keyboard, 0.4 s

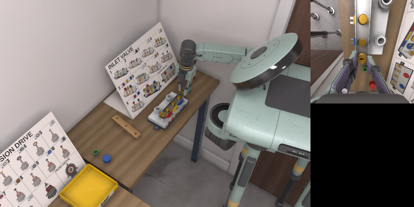R 161 1317 1269, 0 100 0, -83 0 56, 22. Base. Camera 2178, 1 75 66, 100 -2 0

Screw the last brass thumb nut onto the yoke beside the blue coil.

> e44 x11
